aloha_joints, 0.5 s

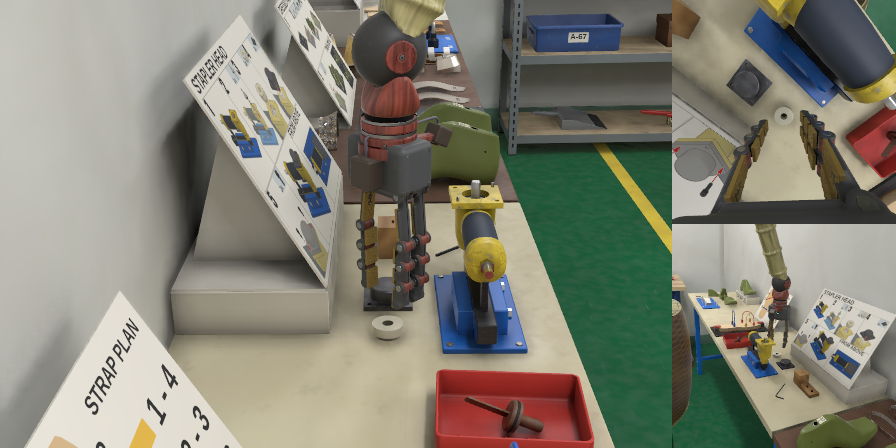R joints -20 45 28 81 0 25 -27, 605 205 876, 1 0 -100, -72 69 -1, 52. Torso joints 395. Base. Camera 583 1171 1355, 8 -92 -39, -100 -7 -3
[-0.343, 0.777, 0.494, 1.419, -0.005, 0.433, -0.463, 0.39, 0.395, 0.000, 0.000, 0.000]

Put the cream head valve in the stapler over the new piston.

[-0.342, 0.795, 0.500, 1.408, -0.004, 0.415, -0.468, 0.45, 0.395, 0.000, 0.000, 0.000]
